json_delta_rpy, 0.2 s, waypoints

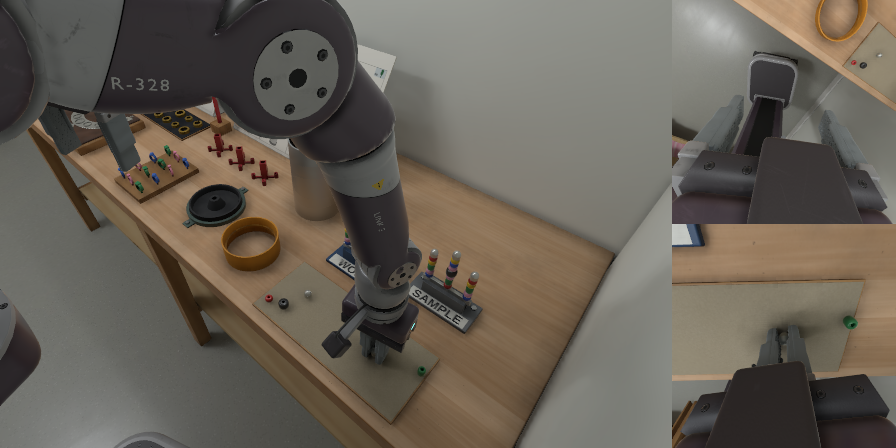R 355 -456 20, 0 0 -100, -18 -98 0, 12. L 347 -54 293, 0 0 -100, 0 -100 0, 94. Base. Camera 50 -518 592, 66 27 -70, 37 -93 -1

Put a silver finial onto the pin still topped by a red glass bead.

{"right": {"position": {"x": 1.9, "y": 0.8, "z": 18.7}, "rotation": {"roll": 0.1, "pitch": 0.1, "yaw": 0.5}, "grip": 0.10}, "left": {"position": {"x": 0.2, "y": 0.0, "z": -0.1}}, "base": {"forward": -0.1, "left": 0.0, "turn_left": 0.0}}
